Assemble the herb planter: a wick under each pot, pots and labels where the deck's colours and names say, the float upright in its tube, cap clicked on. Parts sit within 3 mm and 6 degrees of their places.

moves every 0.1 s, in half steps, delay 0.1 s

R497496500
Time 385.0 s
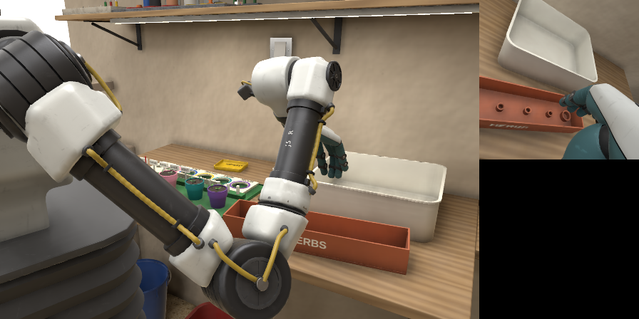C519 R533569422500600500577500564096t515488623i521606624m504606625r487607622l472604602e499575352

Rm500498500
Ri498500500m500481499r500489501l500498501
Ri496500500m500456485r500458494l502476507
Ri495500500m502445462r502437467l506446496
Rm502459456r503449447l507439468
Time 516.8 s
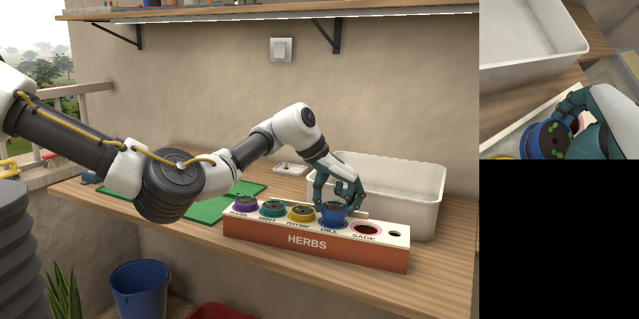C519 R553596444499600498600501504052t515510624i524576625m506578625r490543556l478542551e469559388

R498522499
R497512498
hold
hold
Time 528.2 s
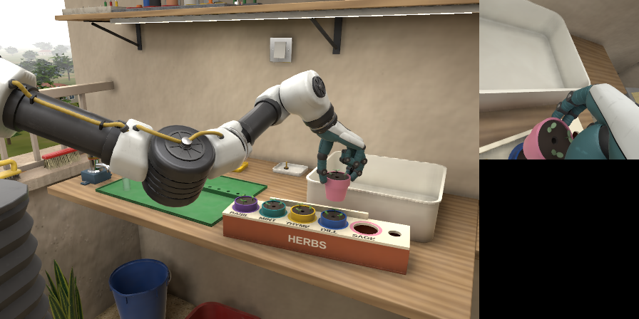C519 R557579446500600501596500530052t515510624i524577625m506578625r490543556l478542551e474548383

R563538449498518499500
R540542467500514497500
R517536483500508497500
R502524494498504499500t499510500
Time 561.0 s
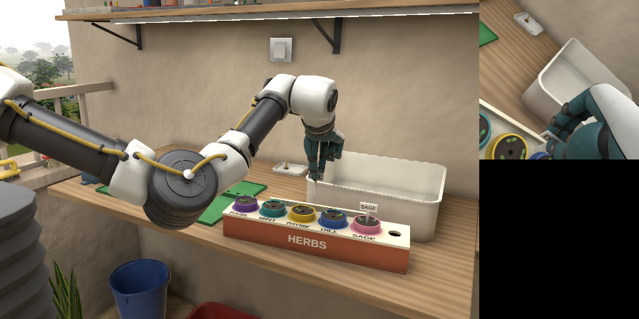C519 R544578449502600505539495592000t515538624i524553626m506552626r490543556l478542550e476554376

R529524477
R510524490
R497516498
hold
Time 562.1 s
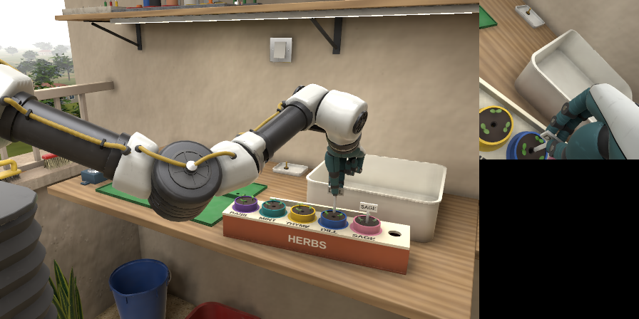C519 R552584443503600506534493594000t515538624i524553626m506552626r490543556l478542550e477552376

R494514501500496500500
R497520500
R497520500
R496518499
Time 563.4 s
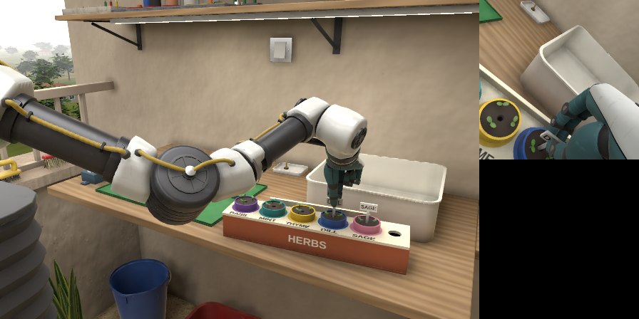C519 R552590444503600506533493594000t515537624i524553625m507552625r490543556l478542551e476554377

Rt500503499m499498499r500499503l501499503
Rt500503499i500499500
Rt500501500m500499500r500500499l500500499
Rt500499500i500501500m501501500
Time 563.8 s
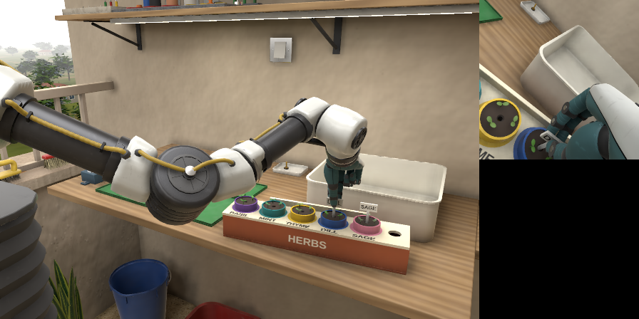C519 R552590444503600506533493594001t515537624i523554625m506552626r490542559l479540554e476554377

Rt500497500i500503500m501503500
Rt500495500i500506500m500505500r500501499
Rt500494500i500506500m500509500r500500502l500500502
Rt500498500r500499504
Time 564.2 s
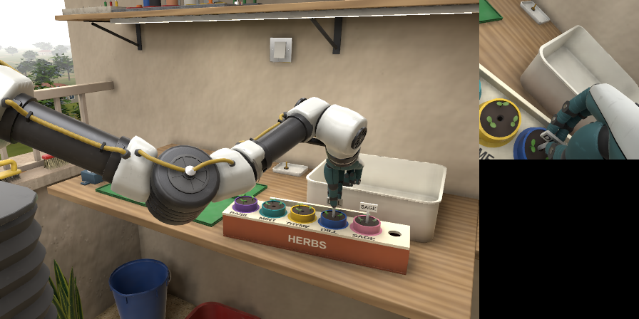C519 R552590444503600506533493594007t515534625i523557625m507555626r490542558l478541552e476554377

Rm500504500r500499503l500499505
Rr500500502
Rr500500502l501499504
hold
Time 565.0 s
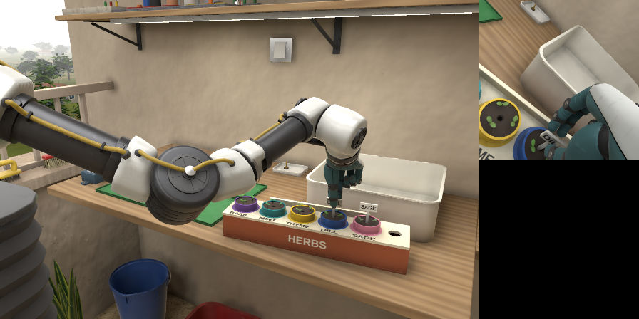C519 R552590444503600506533493594014t515532625i523561625m507562626r490541564l479539559e476554377

Rr500499501
Rr500499501
hold
R496490499
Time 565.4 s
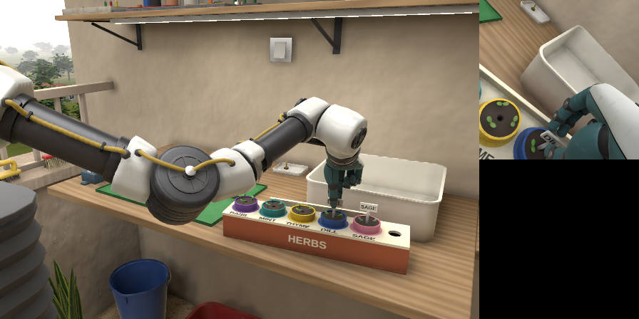C519 R552590444503600506533493594014t515532625i523561625m507562626r490540566l479539559e476554377

R496474499
R494458501
R480454508500502500500
R457460519500504500500
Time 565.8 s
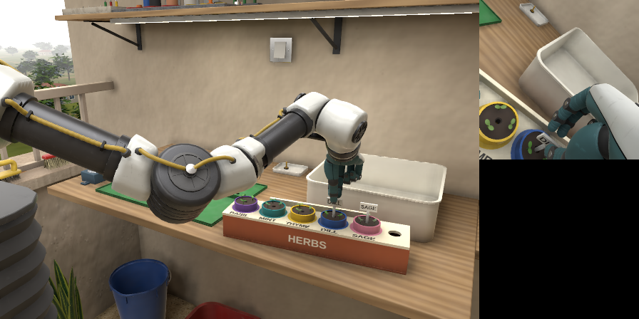C519 R552587444503600506533493594014t515532625i523561625m507562626r490540566l479539559e477553377

R428478532500508500500
R407494541499510502500
R395506548499512502500
R394510552499514502500t500498500i500503500m499502500
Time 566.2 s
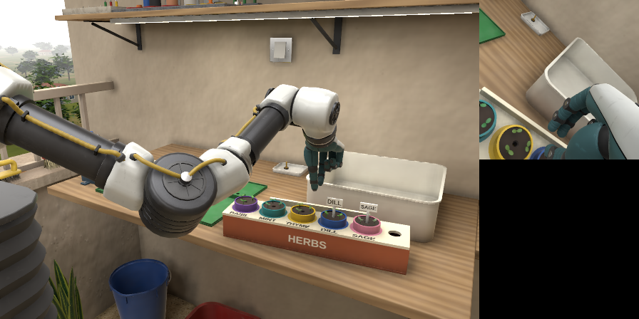C519 R540582450503600505537494593014t515532625i523561625m507562626r490540566l479539559e475556370

R398514560499516502500
R405516567499518502500
R414516576498518503500
R422516585498518503500
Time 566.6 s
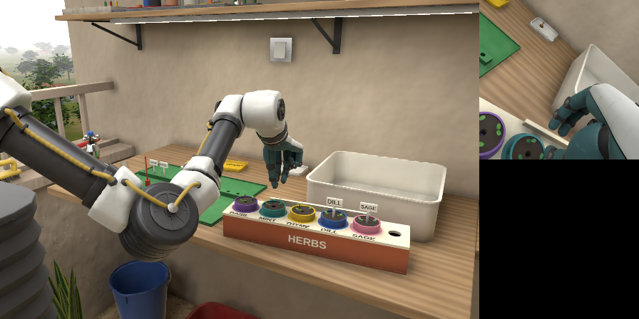C519 R519585461503600504548495588018t514530625i523564625m506563626r490540566l479539559e466569376

R433516594499518502500
R441518600497516500500
R452516606497516500500
R460516604497514500500
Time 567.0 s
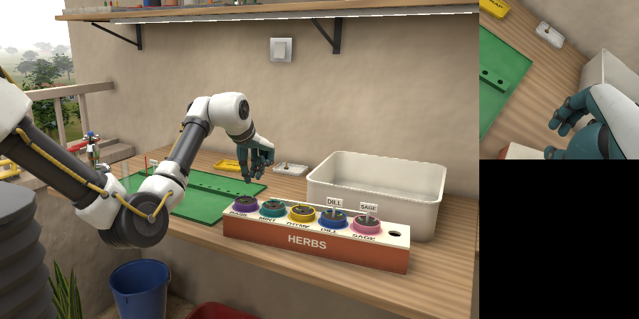C519 R505589480501600503558497581019t514530625i523564625m506563626r490540566l479539559e449580402

R465514593500510500500
R471510578500508500500
R480506555
R486502537
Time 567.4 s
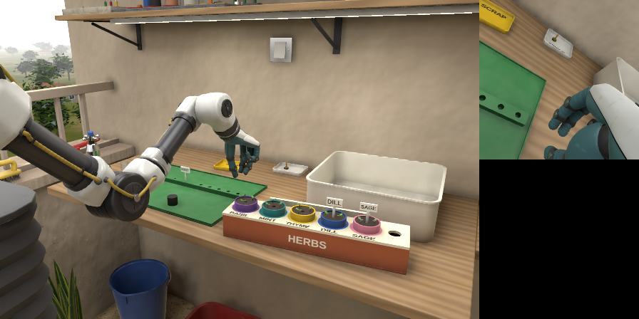C519 R499593499501600501565499576019t514530625i523564625m506564626r490540566l479539559e437576422

R491500516501502498500
hold
hold
hold
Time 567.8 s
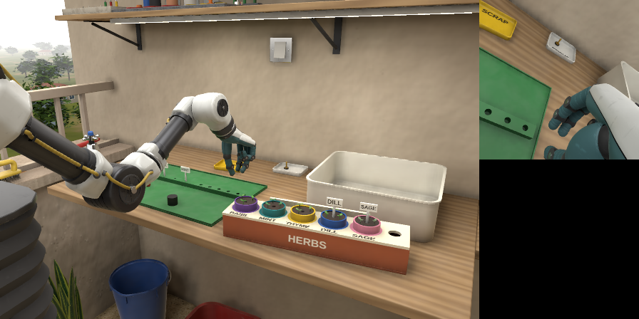C519 R497594504501600502566498575019t514530625i523564625m506564626r490540566l479539559e435574426

hold
hold
R498496499
hold
R498496499
R498496499
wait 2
B500501502
B501504511
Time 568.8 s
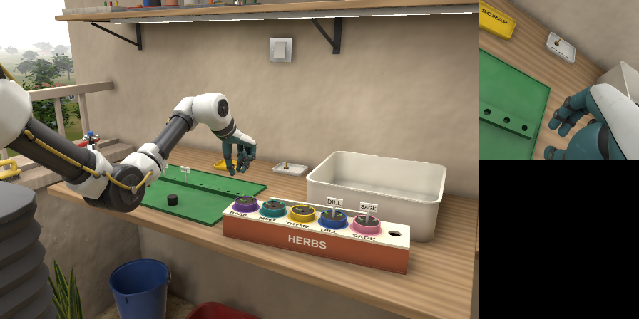C519 R497594504501600502566498575019t514530625i523564625m506564626r490540566l479539559e435574426

B502510528
B503517546
B504521557
B504523563
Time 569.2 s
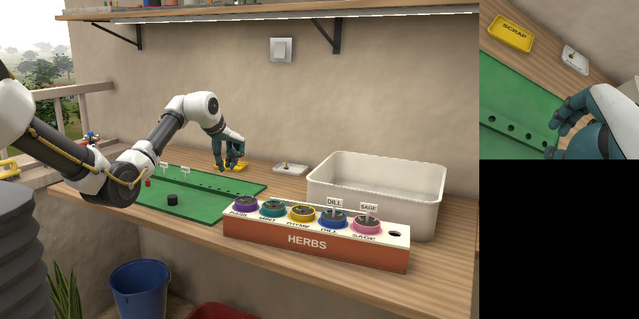C519 R486594516500600502560498580019t514530625i523564625m506564626r490540566l479539559e429574434

B504523561
B504519552
B503513538
B501507520
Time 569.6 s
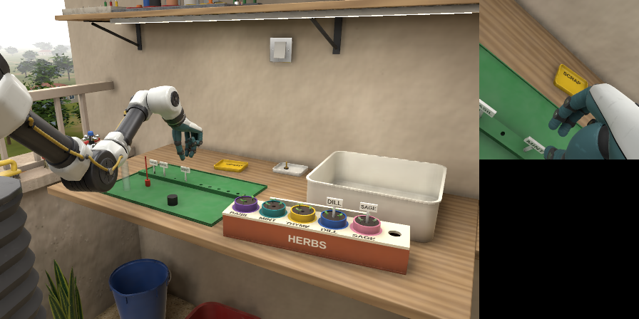C519 R453594542501600502545498589019t514530625i523564625m506564626r490540566l479539559e413574451

hold
hold
hold
hold
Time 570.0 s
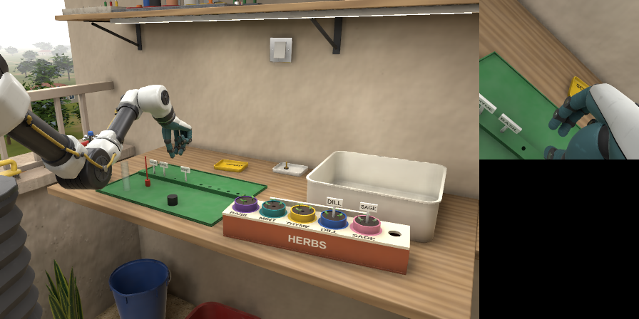C519 R447594546501600502542498591019t514530625i523564625m506564626r490540566l479539559e410574453

hold
hold
hold
hold
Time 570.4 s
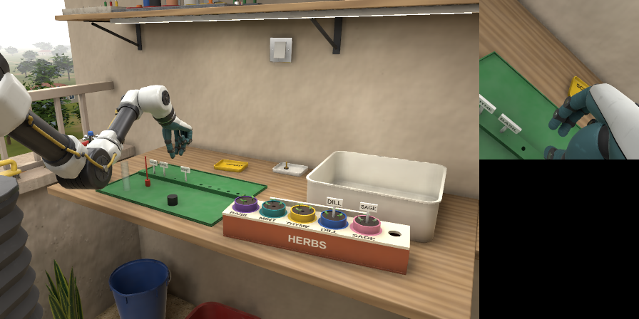C519 R447594546500600502542498591019t514530625i523564625m506564626r490540566l479539559e410574454

hold
hold
R480496510500502500500
R459496523500504500500
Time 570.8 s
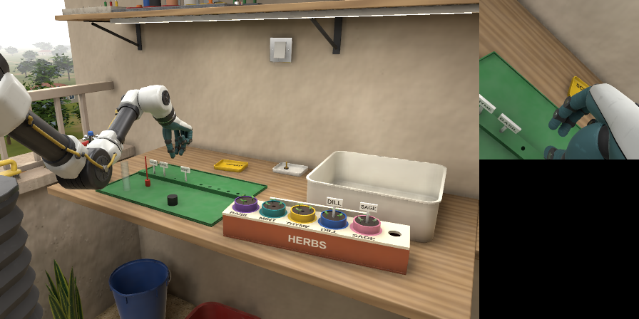C519 R447594546500600502542498591019t514530625i523564625m506564626r490540566l479539559e410574453

R433498538498510499500
R419500548497514500500
R416504548497514500500
R428510542500512500500
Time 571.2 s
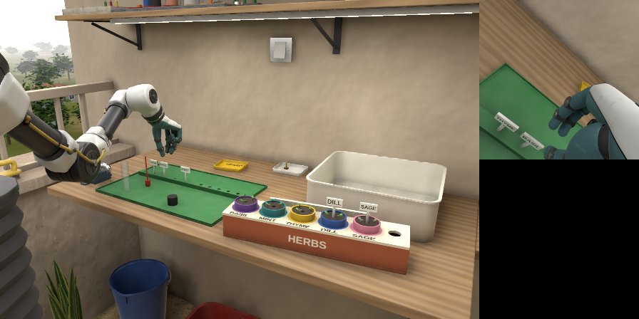C519 R436594553500600501547499588019t514530625i523564625m506564626r490540566l479539559e400570459

R453518525500508500500
R476520513500506500500
R493514503
R496504499
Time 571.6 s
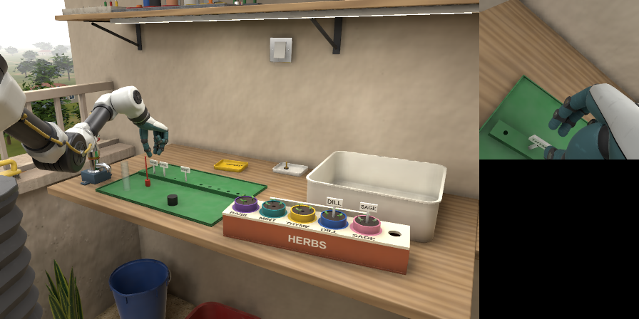C519 R426598559500600500553500585019t514530625i523564625m506564626r490540566l479539559e393567463

hold
hold
hold
R498510499
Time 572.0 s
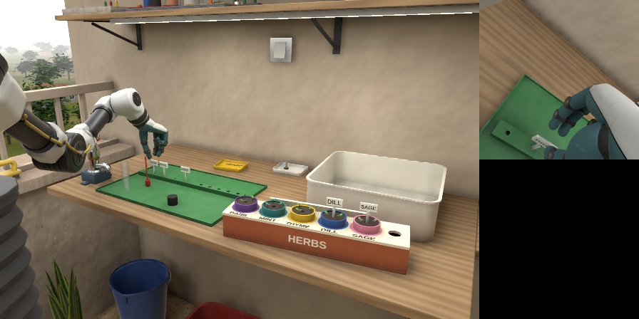C519 R426599559500600500553500585019t514530625i523564625m506564626r490540566l479539559e393567463

R498524499
R500528497500502500500
R500520497t501506500i500495500m500494500
R497512498
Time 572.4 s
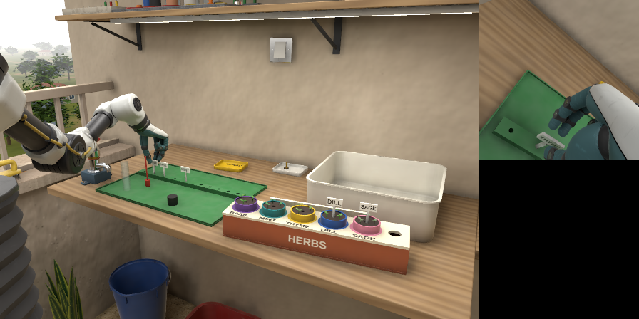C519 R426604559500600500554500584018t514530625i523564625m506563626r490540566l479539559e393567462

Rt500506500i500494500m500494500
Rt500505500i500494500m500494500
R498496499t500505500i500494500m500494500
Rt500505500i500494500m500494500
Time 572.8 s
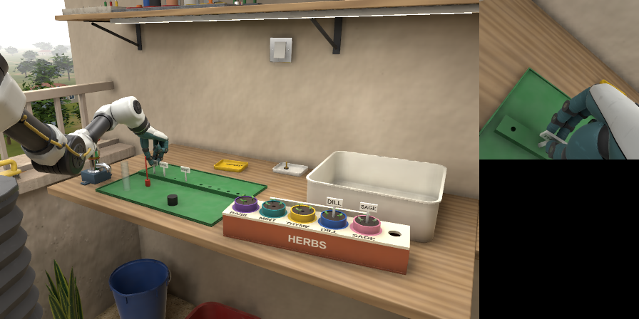C519 R426605559500600500554500584003t515537625i523556626m506555626r490540566l479539559e393568462

Rt500502499i500498499m500498499
Rt501507497i499497498m500497497r500500499l500500499
Rt501511496i499497498m500497497r500500497l501500497
Rt501510497
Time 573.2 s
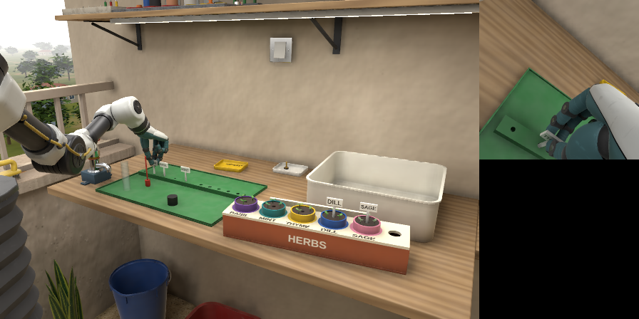C519 R426605559500600500554500584001t515538624i523554625m506553625r490540565l479539559e393568462

R497492498m500496498r500500497
R497482498i499495498r500500497l501500498
R497474498l500500498
R498468499r500500497l500500498
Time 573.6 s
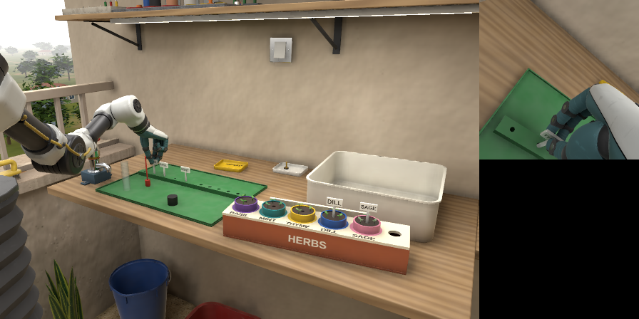C519 R426604559500600500554500584000t515539624i523554625m507554625r491540561l479539556e393568462

R500460497500498500500i499496499r500500497l500500498
R502442497
R514426488500496500500r499501498l500501498
R529418477500492500500
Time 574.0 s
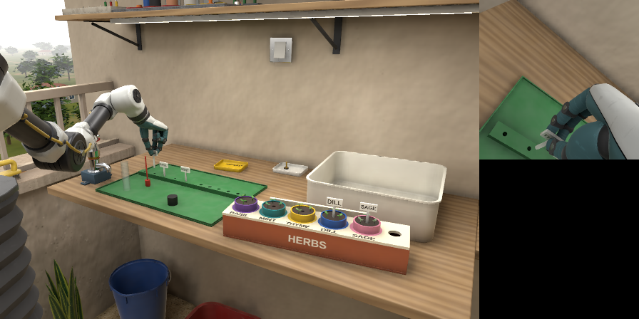C519 R426595559500600500553500585000t515539624i523555626m507554625r491540559l479539553e393566463

R552430461500490500500
R576450449500488500500r500501499l500501499
R590476439498488499500
R593490436500486500500
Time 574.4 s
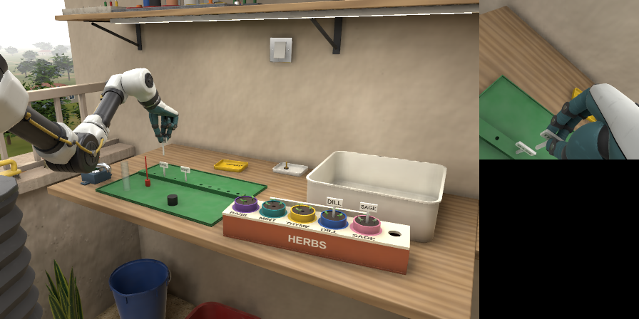C519 R439583551500600501547500588000t515539624i523554626m507554625r490541557l478541552e401567462

R593498436499486502500r500501499l500501499
R594500434499488502500
R589500438500490500500
R577500444500492500500
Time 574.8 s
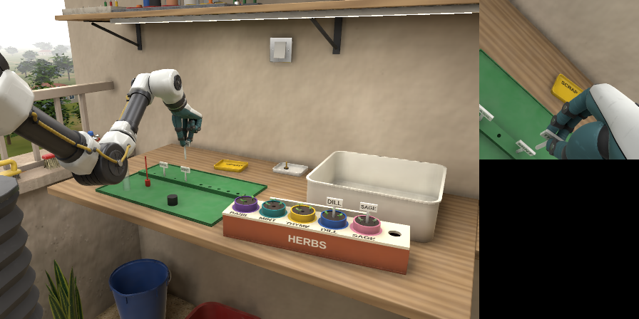C519 R458583538499600500539500592000t515539624i523554626m507554625r490542556l478542551e419571453

R560498457500494500500
R541498470500496500500
R522496484
R507496493
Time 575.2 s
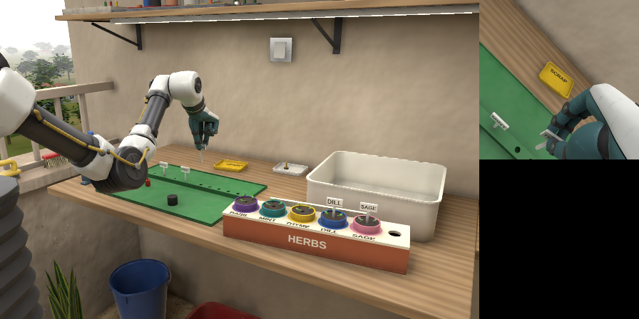C519 R470583530499600500535500594000t515539624i523554626m507554625r490542556l478542551e432572444

R500496497
hold
hold
B500500495
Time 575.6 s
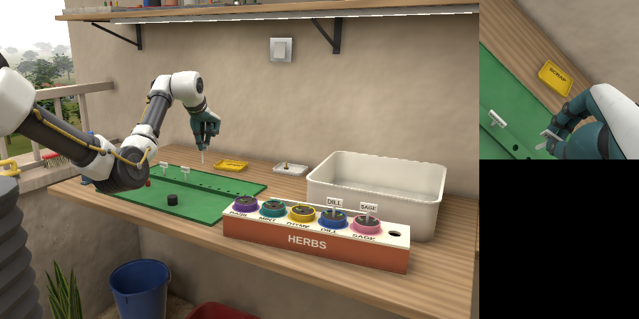C519 R471583530499600500535500594000t515539624i523554626m507554625r490542556l478542551e433572443

B500500482
B500500465
B500500450
B500500440
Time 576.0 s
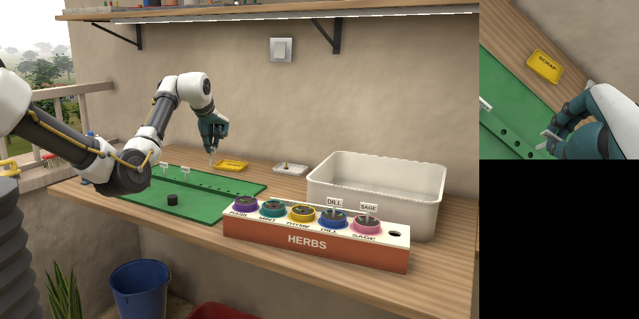C519 R480583521499600500541500591000t515539624i523554626m507554625r490542556l478542551e435572438

B500500437
B500500442
B500500454
B500500470
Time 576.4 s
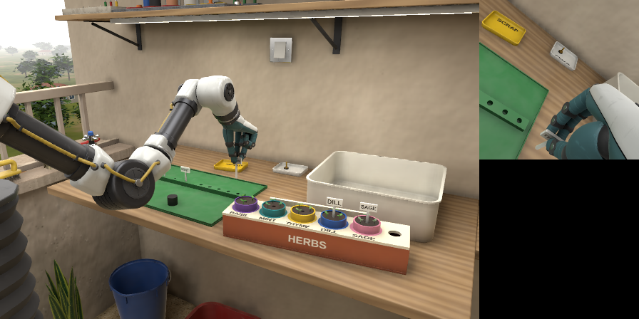C519 R499583495499600500557500582000t515539624i523554626m507554625r490542556l478542551e441572422

B500500487
hold
hold
hold
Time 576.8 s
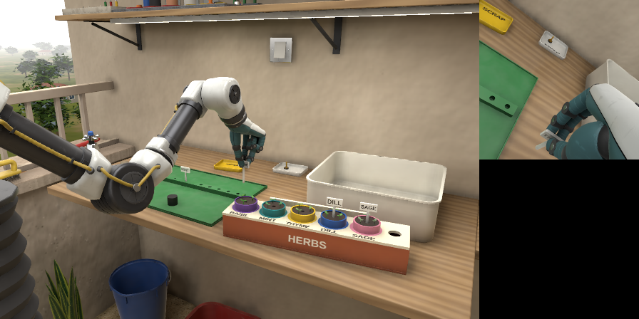C519 R502583490499600500560500580000t515539624i523554626m507554625r490542556l478542551e441572417

hold
R498494496
R504482491500498500500
R514470480500496500500
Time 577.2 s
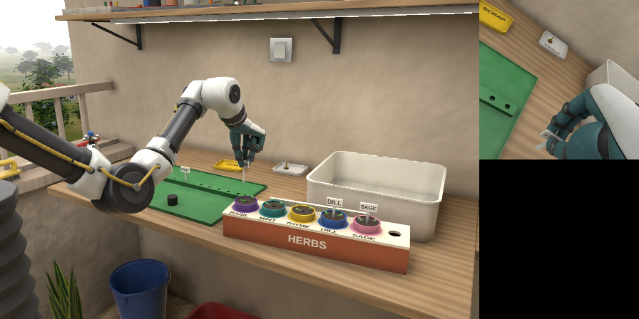C519 R502583490499600500560500580000t515539624i523554626m507554625r490542556l478542551e442572417

R533466457503492500500
R552472434503488500500
R567482417503486500500
R569490414502484501500
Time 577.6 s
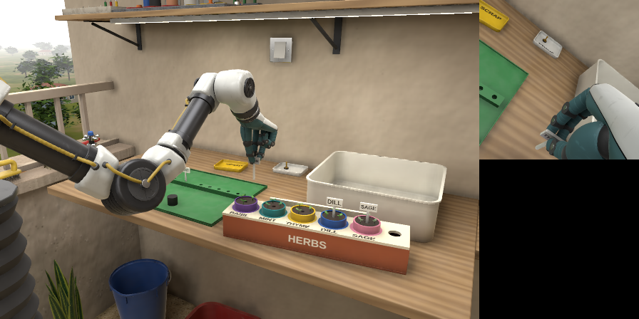C519 R510578480500600501554499584000t515539624i523554626m507554625r490542556l478542551e449568409

R569494414504482501500
R568492416504480501500
R567496417503482500500
R563500422503486500500
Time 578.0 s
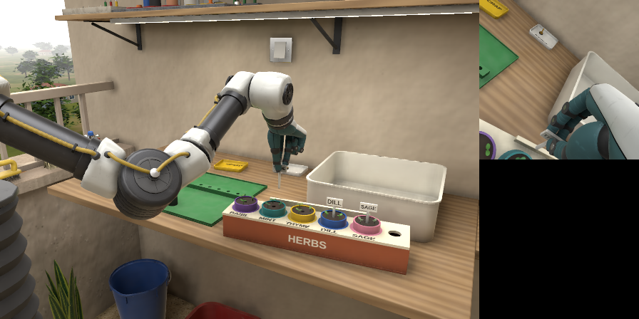C519 R525577463499600503543498590000t515539624i523554626m507554625r490542556l478542551e460559390

R552512434503490500500
R539518449503492500500
R520524472
R505524489
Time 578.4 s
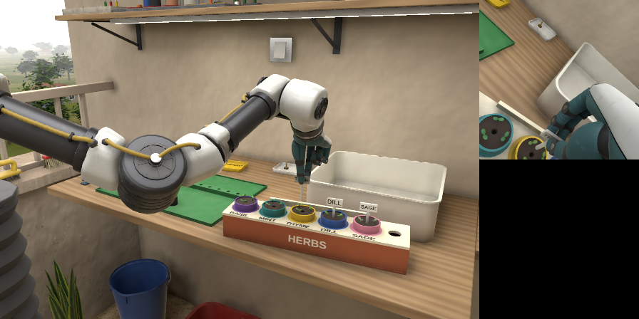C519 R536581451498600505537496593000t515539624i523554626m507554625r490542556l478542551e464551382

R496516499
hold
hold
hold
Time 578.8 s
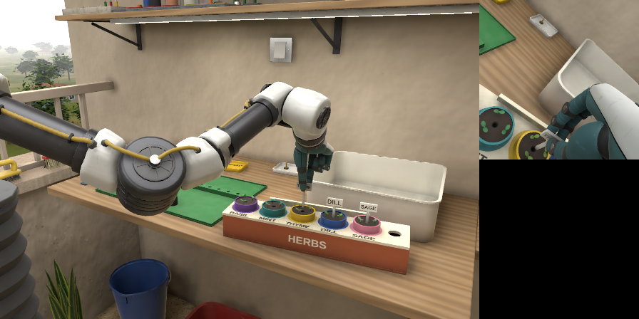C519 R536584450498600505537496593000t515539624i523554626m507554625r490542556l478542551e464552382

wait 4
R496504502500498500500
R496514502
R496518499
R497518498
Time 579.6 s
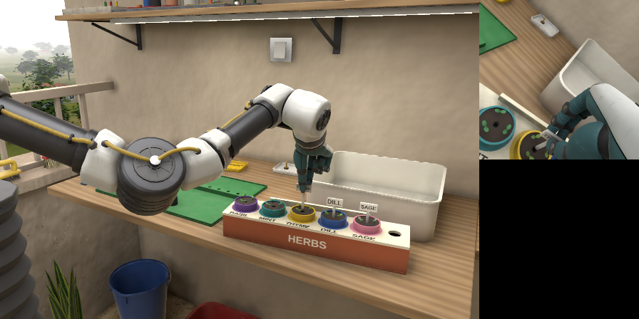C519 R536585451498600505536496593000t515539624i523554626m507554625r490542556l478542551e464553383

R497518498
R496516499
R496510499
hold
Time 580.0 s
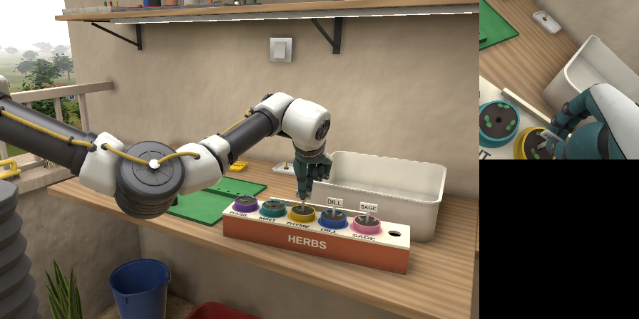C519 R536590450498600505536496593000t515539624i523554626m507554625r490542556l478542551e463554382

hold
hold
Rt501507498i500496499m499497499r500501500
Rt501506498i500497499r500500501l501499501
Rt501505498m500498499r500500502l501499502
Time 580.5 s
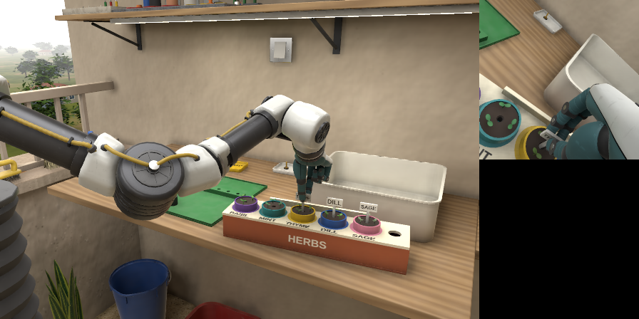C519 R536591450498600505536496593000t515539624i524554626m506554626r490542556l478542551e463554383

Rt501504499i499498499r500499503l501499503
Rm500498499r500499503
Rt500503499i500499499
Rt500501500i500499500m500499500r500500499l500500499
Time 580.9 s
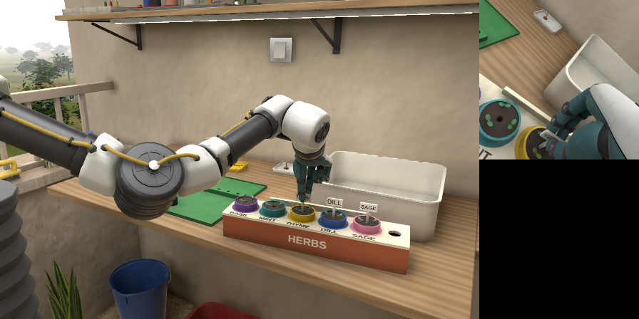C519 R536591451498600505536496593001t515538625i523555626m506554625r490541560l479541554e463554383

Rt500499500i500501500m500501500
Rt500497500i500503500m500503500
Rt500495500i500505500m500506500r500501499
Rt500494500i500506500m500507500r500500502l500499502
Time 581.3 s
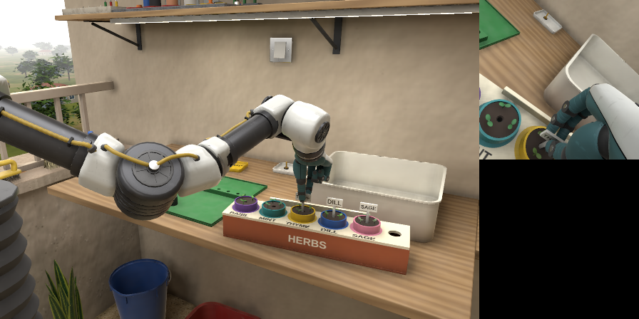C519 R536591451498600505536496593005t515536625i524557625m506556626r490541558l478541553e463554383

Rt500497500m500505500l501498503
Ri500502500r500497504l500499505
Rr500498504
hold
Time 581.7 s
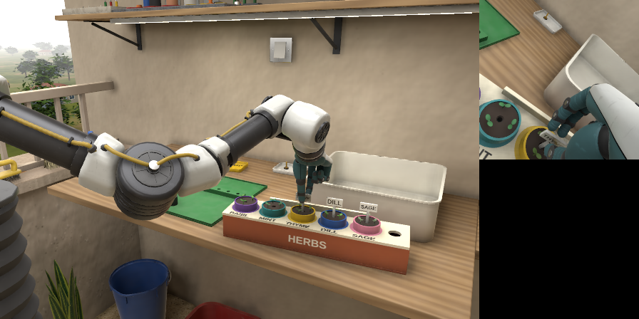C519 R536591451498600505536496593014t515532625i524562626m506562626r491540562l479539557e463554383

Rr500500502l500500502
Rr500500502
Rl501500501
Rr500501501
R497486500r500501501
R497466500
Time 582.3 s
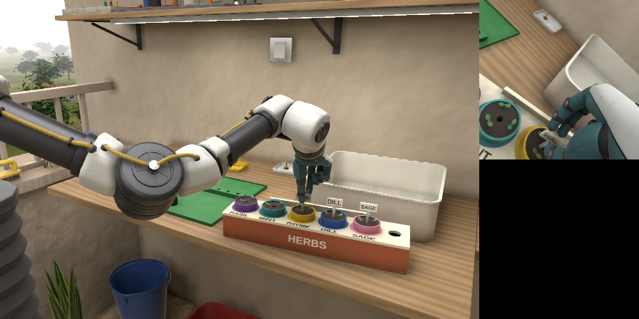C519 R536590451498600505536496593014t515532625i524562626m506562626r491540565l479539559e463554383

R489456509
R474458523
R453470545498502499500
R435484567498504499500
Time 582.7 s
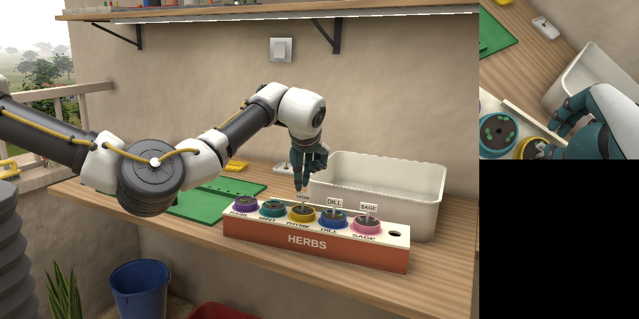C519 R533583454498600505536496593014t515532625i524562626m506562626r491540566l479539559e463553383

R423498583498504499500
R421506586499504502500
R421508586499506502500
R421508586498506499500
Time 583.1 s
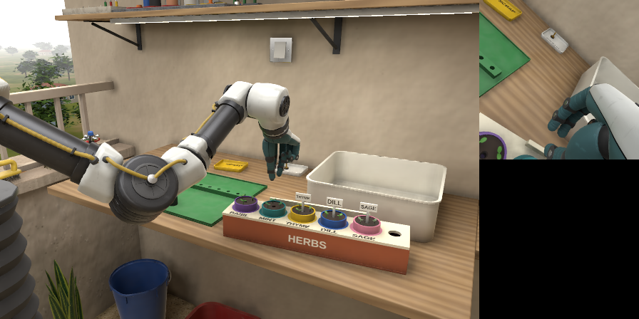C519 R518584470498600503539497592014t515532625i524562626m506562626r491540566l479539559e458561391

R419508585498506499500t500497500i500502500m500502500
R421510583498506499500
R421510583498506499500t500498500
R421510586498506499500
